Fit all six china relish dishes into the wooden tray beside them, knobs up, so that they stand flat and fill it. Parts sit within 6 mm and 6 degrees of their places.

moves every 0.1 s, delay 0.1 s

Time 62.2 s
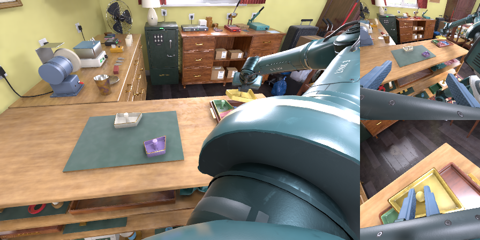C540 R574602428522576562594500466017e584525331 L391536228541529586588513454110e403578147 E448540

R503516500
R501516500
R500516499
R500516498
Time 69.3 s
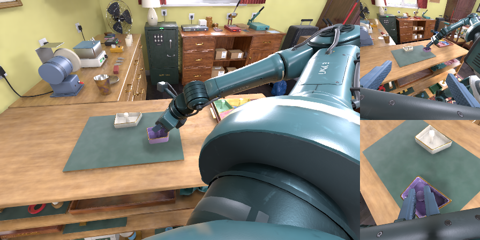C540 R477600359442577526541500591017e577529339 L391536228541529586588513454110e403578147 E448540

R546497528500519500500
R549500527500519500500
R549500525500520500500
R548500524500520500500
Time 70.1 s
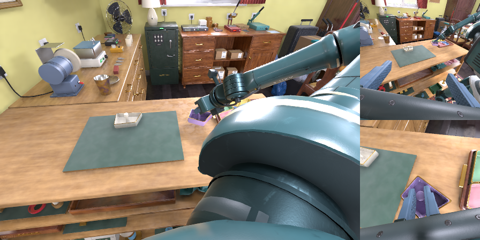C540 R517599382466577554585501553017e587512320 L391536228541529586588513454110e403578147 E448540

R547500527500519500500e502498493
R547500527500519500500e501498496
R547500528500520500500e500500499
R546499528501520500500e499501502
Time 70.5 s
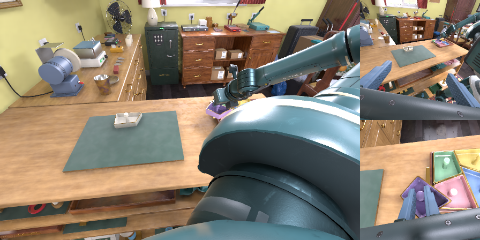C540 R538599394483577561597501526017e588511317 L391536228541529586588513454110e403578147 E448540

R547499528500520500500e498501504
R547499528500519500500e498503507
R546500528500519500500e497504509
R547500527500519500500e495506512
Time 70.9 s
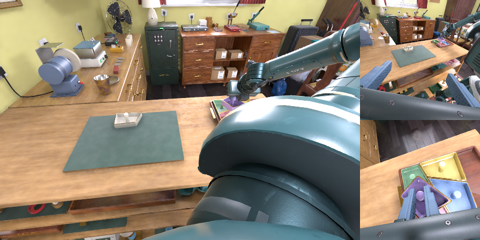C540 R558599406501577564600501497017e588511318 L391536228541529586588513454110e403578147 E448540

R547501527500520499500
R547501528500520499500
R545502527500519500500
R542502525501519500500
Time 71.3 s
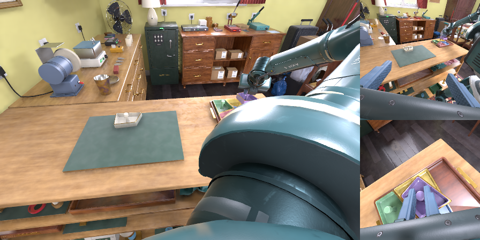C540 R579600419521577560595500468017e585515324 L391536228541529586588513454110e403578147 E448540

R537501521501518500500
R527501515500515500500
R517501510500511500500
R508500505
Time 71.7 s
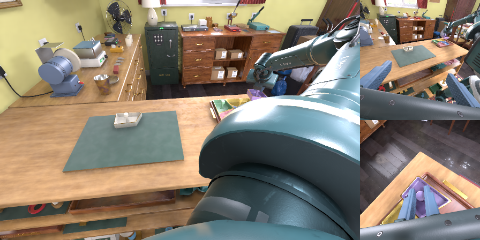C540 R593601427534577553584500446017e583522331 L391536228541529586588513454110e403578147 E448540

hold
hold
hold
R505500501
R510500502
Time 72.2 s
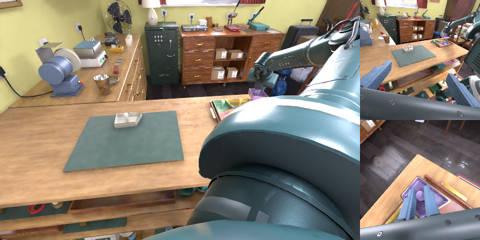C540 R594601428536577553582500443017e582523332 L391536228541529586588513454110e403578147 E448540

R512503502
R511506502
R508510502
R505514501
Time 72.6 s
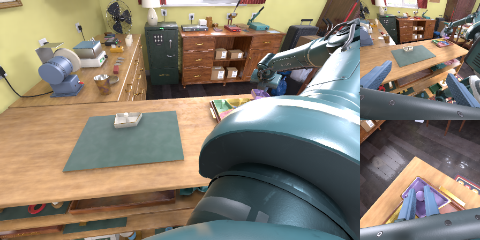C540 R599602429536577553582500443017e582525333 L391536228541529586588513454110e403578147 E448540

R502516500
R501516500
R499516500
R499516499
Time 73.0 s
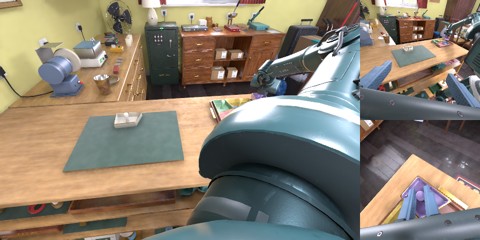C540 R600609429536577553583500444017e581528335 L391536228541529586588513454110e403578147 E448540

R500513500
R500509503
R501506503
R501504502
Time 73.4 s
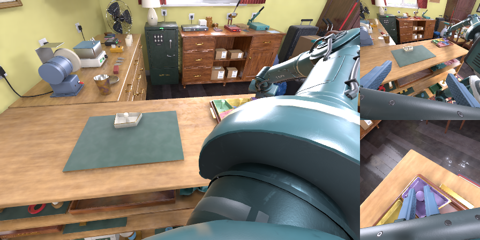C540 R600615429536577553582500443017e580531337 L391536228541529586588513454110e403578147 E448540

R501503501
hold
hold
R501503501500500500519
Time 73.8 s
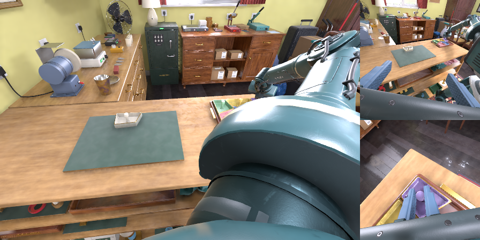C540 R600615430536577553582500443017e580532338 L391536228541529586588513454110e404578147 E448540

hold
hold
hold
hold
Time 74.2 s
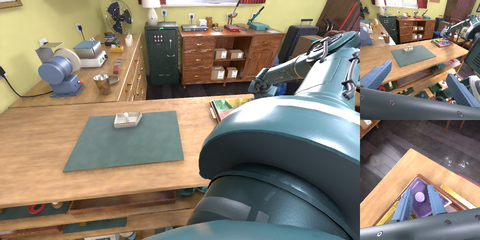C540 R600616430536577553582500443035e579532338 L391536228541529586588513454110e403578147 E448540

hold
hold
hold
R499493499
R496485497500500500503
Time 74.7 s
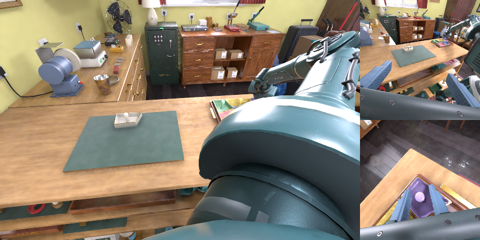C540 R600616430536577553582500443036e579532338 L391536228541529586588513454110e403578147 E448540

R487478494
R475476491
R462479489499500500500
R453485487
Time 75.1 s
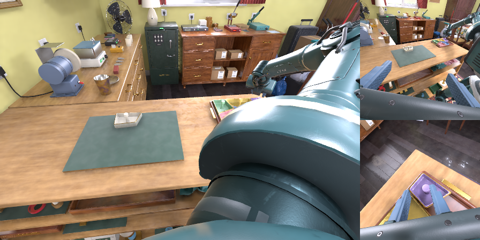C540 R592606427536577553582500443039e581526334 L391536228541529586588513454110e403578147 E448540

R448492487499500501500
R447497488499500501500
R447501489499500501503
R447501489499500501500
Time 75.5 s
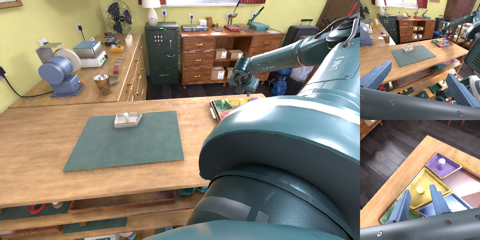C540 R570603421535578552582500443039e581523334 L391536228541529586588513454110e403578147 E448540

R447501488499500501500
R448500487499500501500
R447500488499500501500
R447501488499500501500
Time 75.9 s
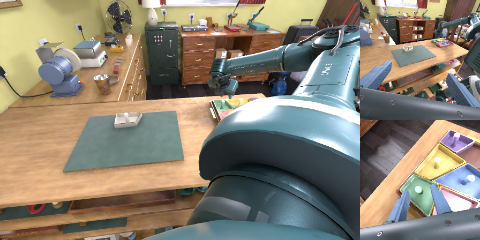C540 R547603415534579551582500443042e578529338 L391536228541529586588513454110e403578147 E448540

R447501488
R448500488499500500500
R448500488498500501500
R447501488e469537516
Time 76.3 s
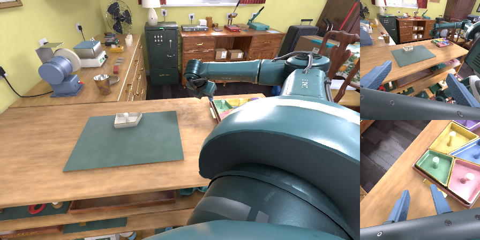C540 R524603410534580549582500443042e571544345 L391536228541529586588513454110e403578147 E448540

R447501488e463535515
R447500488499500500500
R447501488
R447500488499500501500e454520509
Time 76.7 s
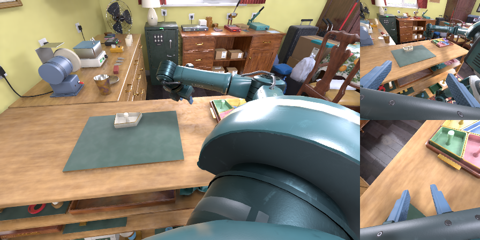C540 R501603405533581548582500443042e556560351 L391536228541529586588513454110e403578147 E448540

R447501487e455506509
R447500488e454495509
R448500488499500501500e454491507
R447500488e454489504
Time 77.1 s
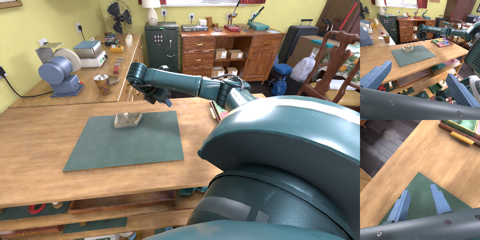C540 R478603399533582547582500443042e535564355 L391536228541529586588513454110e403578147 E448540

R447500488499499501500e453487501
R447499488e451488497
R448500488499500501500e449488493
R448500488e450491488
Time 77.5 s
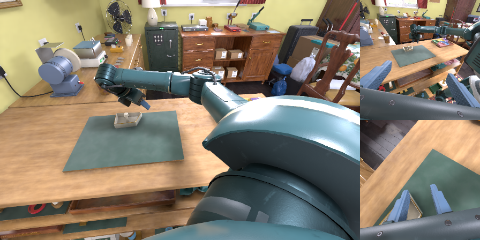C540 R455603394532583546583500444042e514559356 L391536228541529586588513454110e403578147 E448540

R452499489499500501500e452492485
R458500489e457495483
R469500492e469498485
R480500495500499501500
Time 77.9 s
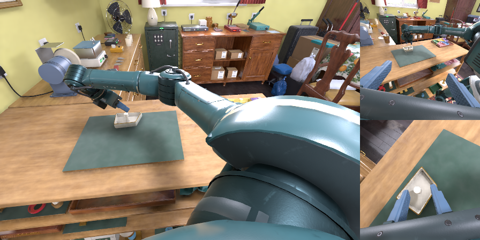C540 R435603389532583545582499443042e493555349 L391536228541529586588513454110e403578147 E448540

R490500498
R497500500
hold
hold
R504509504
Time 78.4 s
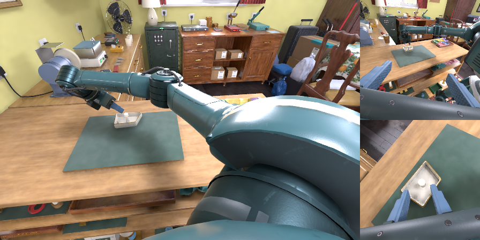C540 R432603388531584545583500444042e488555346 L391536228541529586588513454110e403578147 E448540

R508518509
R511523512
R511523513
R508518510
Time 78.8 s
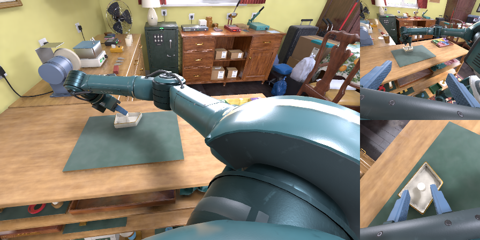C540 R434609391531584545583500444042e490558347 L391536228541529586588513454110e403578147 E448540

R505512507
R502505503
R501501501
R500500500
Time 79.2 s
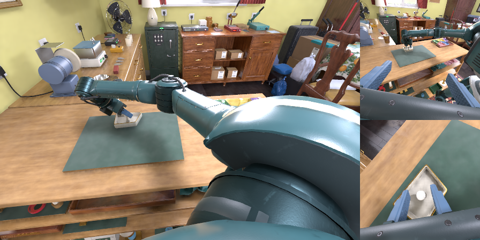C540 R437615394531584545583500444042e491560347 L391536228541529586588513454110e403578147 E448540

R500500500500500500460
R500500500500500500460
R500500500500500500460
R500500500500500500467
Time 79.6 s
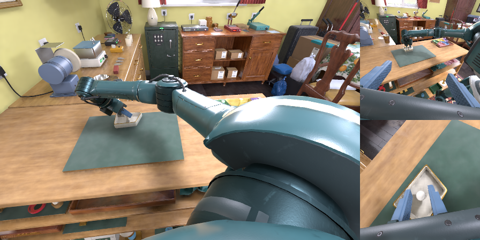C540 R437615395531584545583500444028e491560347 L391536228541529586588513454110e403578147 E448540

hold
hold
hold
hold
R500492500
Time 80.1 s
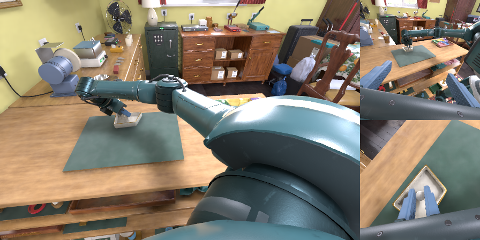C540 R437615395531584545583500444017e491560347 L391536228541529586588513454110e403578147 E448540

R500482500
R503472500500499500500
R509468500500496500500
R522473502500492500500
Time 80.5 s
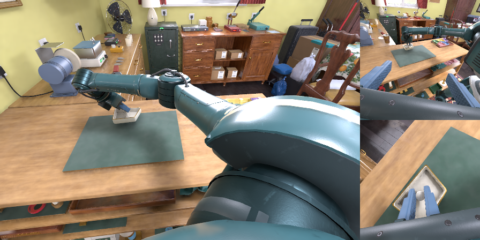C540 R438606395530584546584500445017e493557349 L391536228541529586588513454110e403578147 E448540

R535480504500489500500
R546490505500488500500
R551497504500487500500
R553500504500487500500
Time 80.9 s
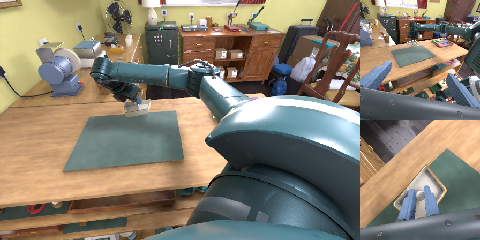C540 R454599396522584550592501460017e513554356 L391536228541529586588513454110e403578147 E448540

R553500504500487499500
R554501504499487499500
R553500505499487500500
R553500505500487500500
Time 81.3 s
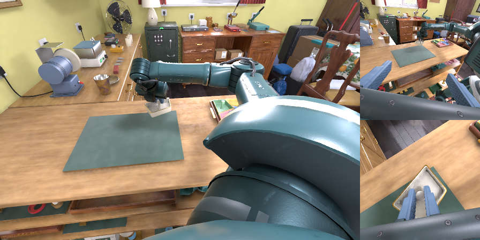C540 R477599398511584553598500479017e542552357 L391536228541529586588513454110e403578147 E448540

R553499504501488500500
R552500504500488499500
R552499504500487499500
R552499504500487500500
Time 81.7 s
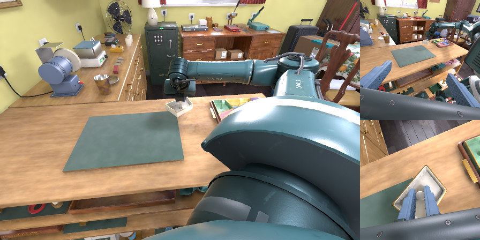C540 R500599400501584555600500498017e567546348 L391536228541529586588513454110e403578147 E448540

R553500504500487500500
R553500504500487500500e536483462
R553499504500487500500e531486462
R553499504500487500500
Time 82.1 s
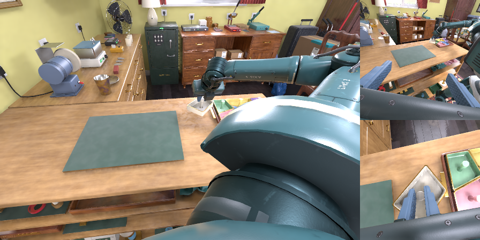C540 R523599402490584553598500518017e586537332 L391536228541529586588513454110e403578147 E448540

R553500504500487499500
R553500504501487499500
R553499504501487499500
R553500503500487499500e512506476
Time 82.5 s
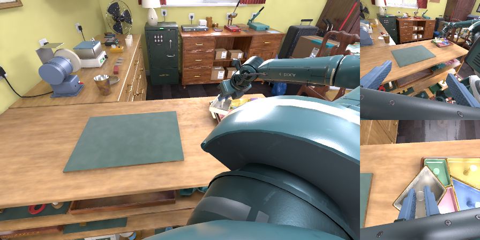C540 R546600404480584551593500537017e596532317 L391537228541529586588513454110e404578147 E448540

R552500503500487500500e510516482
R553501503500486500500e508520486
R552502503500486499500e505522492
R552502503500486499500e502523500
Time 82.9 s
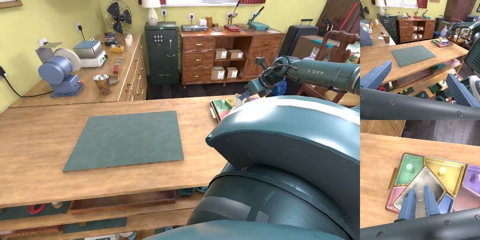C540 R569599406470584546584500554017e600537309 L391536228541529586588513454110e403578147 E448540

R551503503500487499500e498518507
R547503503501487499500
R542503503501487500500
R531501502500490500500
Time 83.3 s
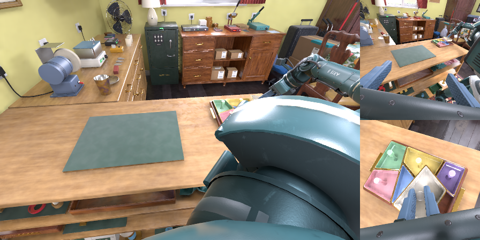C540 R590601407462584539571500570017e599546311 L391536228541529586588513454110e403578147 E448540

R520501501500493499500
R509500500
hold
R500499500500500500500
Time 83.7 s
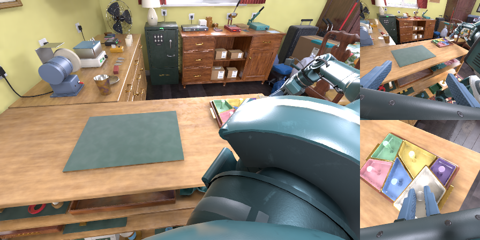C540 R597601408459584535565500576017e596548317 L391536228541529586588513454110e403578147 E448540

hold
hold
R501502497500499500500
R501505493
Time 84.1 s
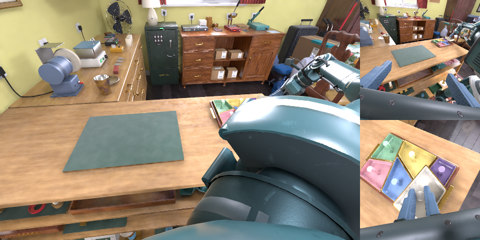C540 R597601408458584535565500576017e596548317 L391536228541529586588513454110e403578147 E448540

R501508493500499500500
R500511495
R500515498
R500517500
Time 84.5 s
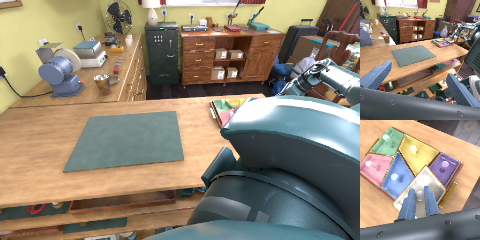C540 R598605405458584535564500577017e597549315 L391536228541529586588513454110e403578147 E448540

R499517501
R499516501
R499512501
R500509500
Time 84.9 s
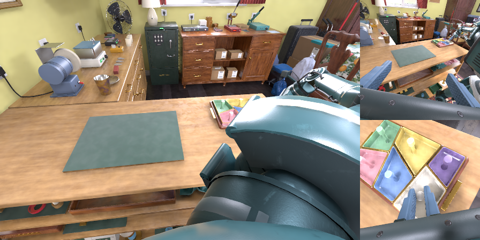C540 R597613406458584535564500577017e596552316 L391536228541529586588513454110e403578147 E448540

R500506500
R500504500
hold
hold
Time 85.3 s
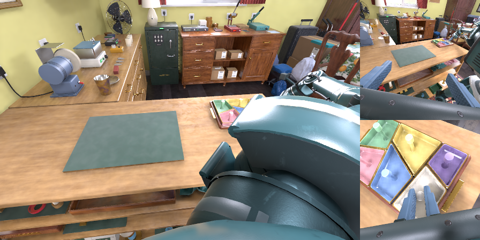C540 R597615406458584535564500577017e596553317 L391537228541529586588513454110e403578147 E448540

R500502500500500500519
hold
hold
hold
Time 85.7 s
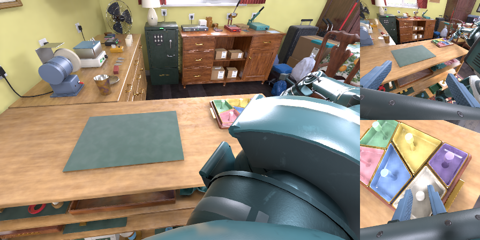C540 R597616406458584535564500577035e596554317 L391537228541529586588513454110e403578147 E448540

hold
hold
R500493499
R501484499
R505473496
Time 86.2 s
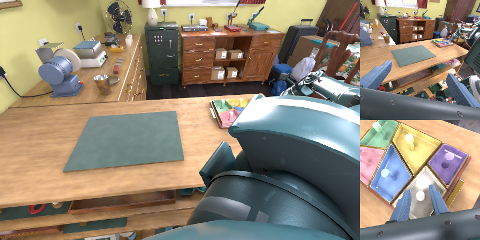C540 R597614406458584535564500577036e596553317 L391536228541529586588513454110e403578147 E448540

R510465491500500500524
R515460486e508488487
R519461483500500500540e507489485
R521467482500500500538e506488487
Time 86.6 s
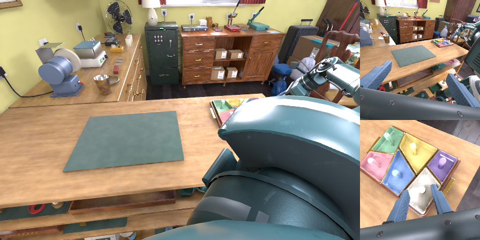C540 R601600402458584535564500577047e599547313 L391536228541529586588513454110e403578147 E448540

R520474483500500500540
R515482487500500501540
R510489492500499501536
R504494497
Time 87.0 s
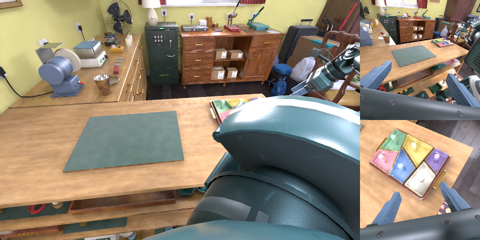C540 R610588395458584535564500577083e601543308 L391537228541529586588513454110e403578147 E448540

R501498499500500500500
hold
hold
hold
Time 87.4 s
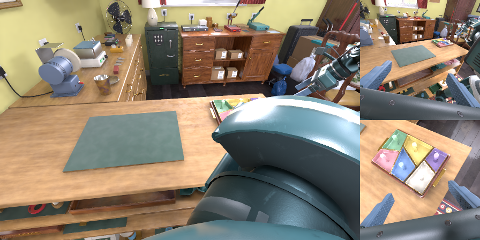C540 R611587394458584535564500577110e601542308 L391537228541529586588513454110e403578147 E448540

hold
hold
hold
hold
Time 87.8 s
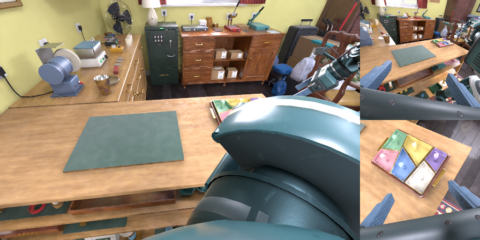C540 R611587394458584535564500577110e601542308 L391537228541529586588513454110e403578147 E448540

hold
hold
hold
hold
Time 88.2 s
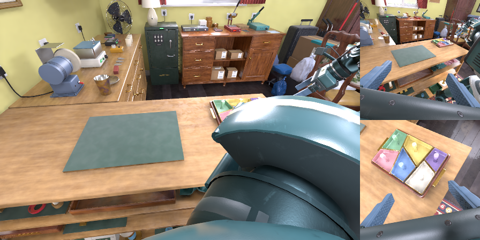C540 R611587394458584535564500577110e601542308 L391537228541529586588513454110e403578147 E448540

done
